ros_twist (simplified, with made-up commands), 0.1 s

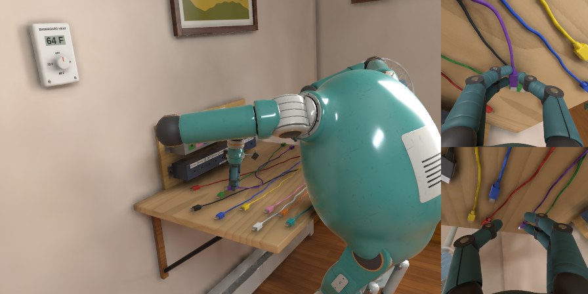R 482 -289 91, 38 -21 -90, 70 70 14, 36, tips 0 -29 146, 12 24 147, -12 24 147. L 371 204 41, 10 7 -99, -75 67 -2, 8, tips 0 12 145, 12 -11 146, -12 -15 147. Base. Camera -639 984 553, 78 -57 -27, -61 -79 -9

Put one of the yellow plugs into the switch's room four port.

right_twist: {linear: {x: -0.041, y: -0.094, z: -0.025}, angular: {x: 0.19, y: 0.23, z: -0.45}}
right_gripper: {position: 0.023}
right_thumb: {thumb_x: 0.000, thumb_y: 0.042, thumb_z: 0.000}
right_index: {index_x: 0.000, index_y: 0.000, index_z: 0.000}
right_middle: {middle_x: 0.000, middle_y: 0.000, middle_z: 0.000}
left_twist: {linear: {x: 0.051, y: -0.122, z: 0.000}, angular: {x: 0.01, y: 0.01, z: -0.73}}
left_gripper: {position: 0.000}
left_thumb: {thumb_x: 0.000, thumb_y: 0.000, thumb_z: 0.000}
left_index: {index_x: 0.000, index_y: 0.000, index_z: 0.000}
left_middle: {middle_x: 0.000, middle_y: 0.000, middle_z: 0.000}
cmd_vel: {linear: {x: 0.000, y: 0.000}, angular: {z: 0.00}}
